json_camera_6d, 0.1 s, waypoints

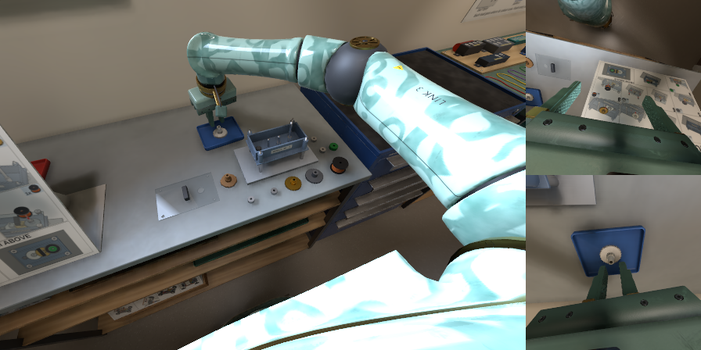R -141 -166 596, -14 39 91, -83 45 -32, 22. L -422 26 192, 1 57 82, -94 29 -19, 110. Base. Head -21 55. Camera 1279, 0 -57 -82
{"right": {"position": [-0.141, -0.166, 0.596], "rotation": [0.537, 0.802, -0.262, -0.832, 0.453, -0.320], "gripper": 0.022}, "left": {"position": [-0.422, 0.026, 0.192], "rotation": [0.351, 0.770, -0.534, -0.937, 0.292, -0.194], "gripper": 0.110}, "base": [0.000, 0.000, 0.000], "head": [-0.367, 0.963]}

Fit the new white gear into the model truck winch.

{"right": {"position": [-0.141, -0.166, 0.597], "rotation": [0.532, 0.807, -0.257, -0.835, 0.451, -0.315], "gripper": 0.022}, "left": {"position": [-0.422, 0.027, 0.191], "rotation": [0.360, 0.766, -0.533, -0.933, 0.295, -0.206], "gripper": 0.110}, "base": [0.000, 0.000, 0.001], "head": [-0.367, 0.963]}
